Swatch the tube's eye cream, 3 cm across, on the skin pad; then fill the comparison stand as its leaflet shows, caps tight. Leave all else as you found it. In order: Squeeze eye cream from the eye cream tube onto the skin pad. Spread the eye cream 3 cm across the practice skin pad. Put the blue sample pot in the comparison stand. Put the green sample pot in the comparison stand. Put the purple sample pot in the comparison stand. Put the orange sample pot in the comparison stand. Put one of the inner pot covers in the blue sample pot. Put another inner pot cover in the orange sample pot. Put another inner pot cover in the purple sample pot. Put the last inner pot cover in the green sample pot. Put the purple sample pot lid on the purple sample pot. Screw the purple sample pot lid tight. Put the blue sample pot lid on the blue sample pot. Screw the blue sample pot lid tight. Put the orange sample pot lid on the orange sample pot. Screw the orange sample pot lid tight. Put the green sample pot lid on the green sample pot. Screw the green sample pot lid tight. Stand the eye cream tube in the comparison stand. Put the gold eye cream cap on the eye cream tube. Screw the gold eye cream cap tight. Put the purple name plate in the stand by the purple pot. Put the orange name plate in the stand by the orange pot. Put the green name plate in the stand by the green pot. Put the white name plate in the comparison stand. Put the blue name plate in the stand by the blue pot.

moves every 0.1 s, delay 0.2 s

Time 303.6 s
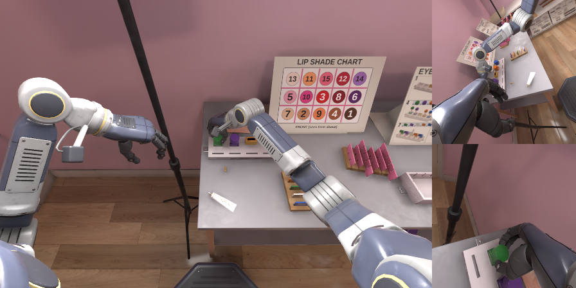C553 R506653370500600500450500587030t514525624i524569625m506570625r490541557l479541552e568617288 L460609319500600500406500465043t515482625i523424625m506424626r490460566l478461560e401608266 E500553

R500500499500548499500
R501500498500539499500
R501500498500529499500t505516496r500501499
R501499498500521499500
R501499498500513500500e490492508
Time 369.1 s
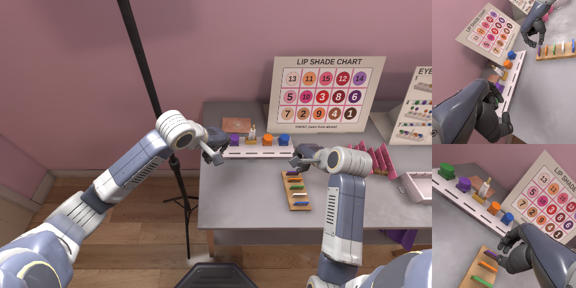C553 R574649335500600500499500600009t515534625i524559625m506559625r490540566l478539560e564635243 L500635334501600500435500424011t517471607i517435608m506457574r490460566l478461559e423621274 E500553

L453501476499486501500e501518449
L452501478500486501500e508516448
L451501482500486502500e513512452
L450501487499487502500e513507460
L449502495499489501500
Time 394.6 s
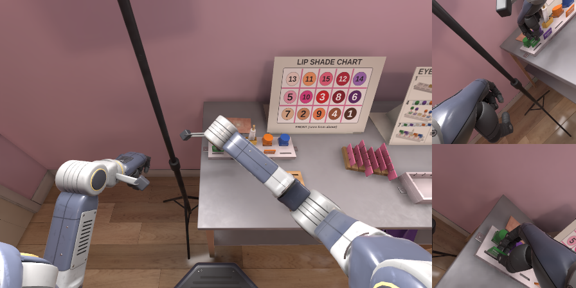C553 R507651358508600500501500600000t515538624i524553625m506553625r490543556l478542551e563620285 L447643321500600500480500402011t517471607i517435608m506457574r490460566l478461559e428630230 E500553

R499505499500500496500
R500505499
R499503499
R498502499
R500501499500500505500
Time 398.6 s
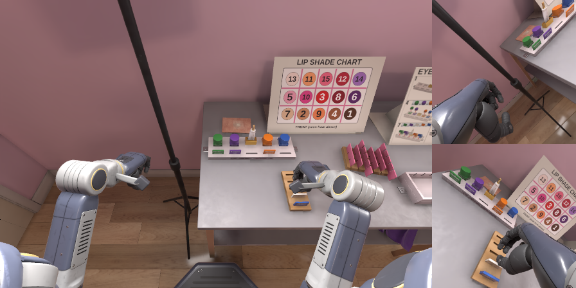C553 R572648316500600499499501600009t515535624i524559625m506559625r490540566l479539560e544633230 L447643321500600500480500402011t517471607i517435608m506457574r490460566l478461559e428630231 E500553

hold
hold
hold
R500504500e494499501
R500509500e491499500
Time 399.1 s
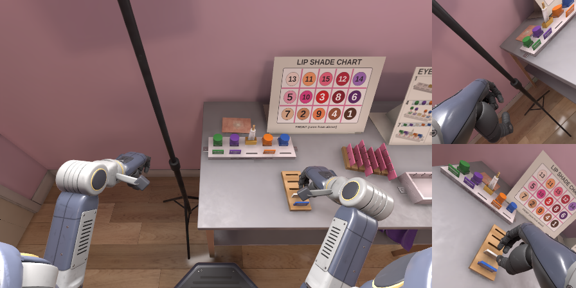C553 R574650314500600499499501600009t515535624i524559625m506559625r490540566l479539560e543633230 L447643321500600500480500402011t517471607i517435608m506457574r490460566l478461559e428630231 E500553

R500513499
R499514499
R500512499
R500509499
R500505499
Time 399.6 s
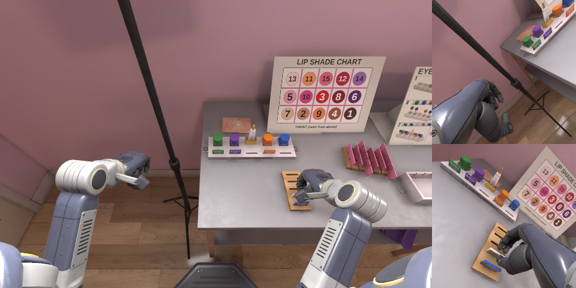C553 R574655315500600499499501600009t515535624i524559625m506559625r490540566l479539560e538632229 L447643321500600500480500402011t517471607i517435608m506457574r490460566l478461559e428630231 E500553

hold
hold
Rt500503500i500497500m500495500
Rt500504500i500496500
Ri500496500m500495499
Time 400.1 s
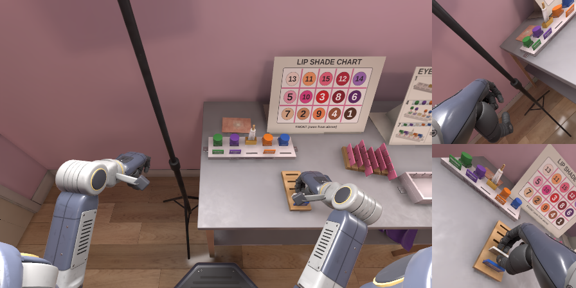C553 R574657315500600499499501600009t515535624i524559625m506559625r490540566l479539560e538631229 L447643321500600500480500402011t517471607i517435608m506457574r490460566l478461559e428630231 E500553

Rt500504500i500496500m500495499
Rt500499500i500495500m500499499
Rt500504499i499499500m500498499
Rt501512496i498496498m499495497r500500498l500500498
Rt502521492i498494496m499492496r500500497
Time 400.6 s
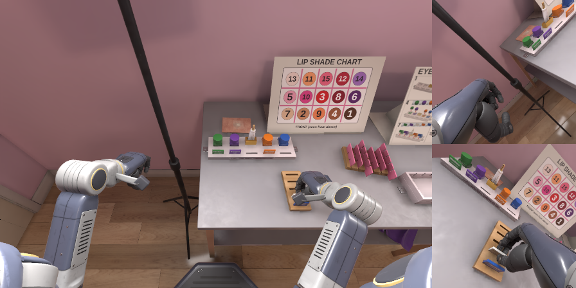C553 R574657315500600499499501600003t515536625i524554626m507554625r490540566l479539560e538631229 L447643321500600500480500402011t517471607i517435608m506457574r490460566l478461559e428630231 E500553

Rt503522491i498491496m499490495l501500497
Ri498490496r500500497
Rt503519492m499489495r500500497l501500498
Rl500500498
Rr500500497l500500498
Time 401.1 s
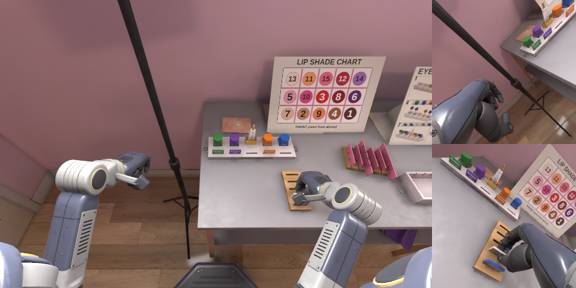C553 R574657315500600499499501600000t515539624i524554625m507554625r490540562l479539557e538631229 L447643321500600500480500402011t517471607i517435608m506457574r490460566l478461559e428630231 E500553

hold
R500498499r500501497l500501498
R500495499
R501492499
R501490499r500501498l500501498
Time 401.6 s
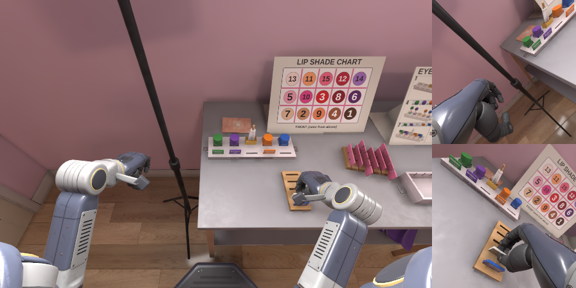C553 R574657315500600499499501600000t515539624i524554625m506554625r490540559l479540554e538632229 L447643321500600500480500402011t517471607i517435608m506457574r490460566l478461559e428630231 E500553

R500488500
R500487500
R500491499t502519492r499501499l500501499
hold
hold
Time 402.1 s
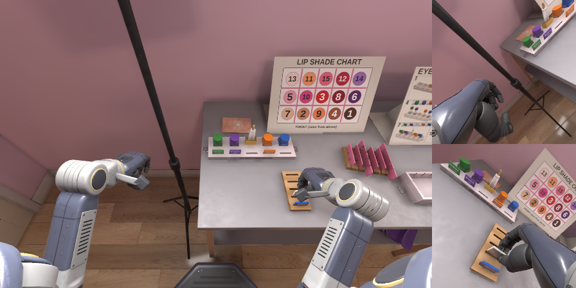C553 R574651315501600499499501600000t515539624i524554625m506554625r490541556l478541551e541633230 L447643321500600500480500402011t517471607i517435608m506457574r490460566l478461559e428630231 E500553

hold
R497497504
R492494510
R486494517
R480496525
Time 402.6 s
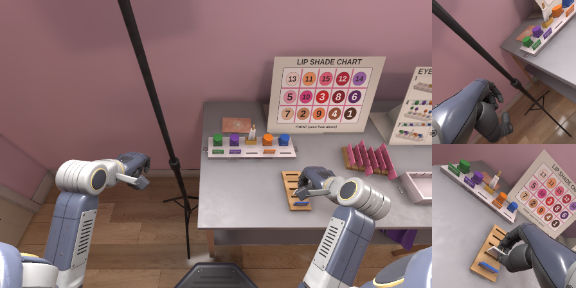C553 R573650316500600499499501600000t515539624i524554625m506554625r490542556l478542551e544633231 L447643321500600500480500402011t517471607i517435608m506457574r490460566l478461559e428630231 E500553

R474498532
R470499537
R469499539
R469499539501500499500
R469499538
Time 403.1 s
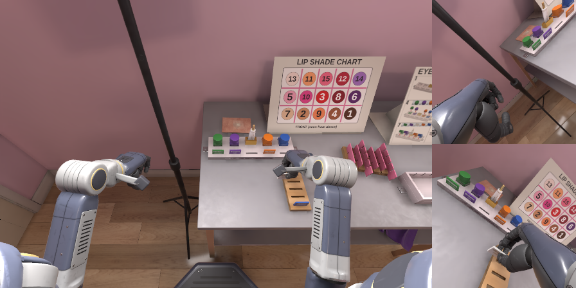C553 R560649333501600499499501600000t515539624i524554625m506554625r490542556l478542551e564635242 L447643321500600500480500402011t517471607i517435608m506457574r490460566l478461559e428630231 E500553

R470499537
R473499533
R477499527
R484499519e506489525
R490499513
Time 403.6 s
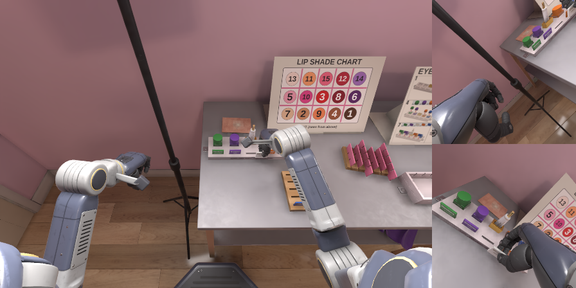C553 R544649353502600499499501600000t515539624i524554625m506554625r490542556l478542551e575628265 L447643321500600500480500402011t517471607i517435608m506457574r490460566l478461559e428630230 E500553

R495499506
hold
hold
hold
R500501499500500499500
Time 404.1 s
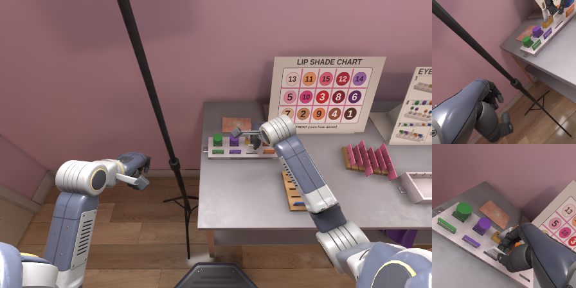C553 R540649358502600499499501600000t515539624i524554625m506554625r490542556l478542551e577626269 L447643321500600500480500402011t517471607i517435608m506457574r490460566l478461559e428630230 E500553

R499503499500500497500
R499504499500500495500
R499505500500500495500
R498505500500500495500
R498505499500500494500
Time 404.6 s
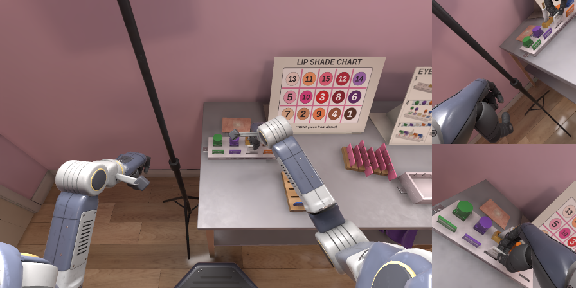C553 R539650358507600499499501600000t515539624i524554625m506554625r490542556l478542551e576626270 L447643321500600500480500402011t517471607i517435608m506457574r490460566l478461559e428630230 E500553

R498505499501500493500
R499505499
R500505498500500499500
R499503499t501519492r500501500
R498501499500500501500
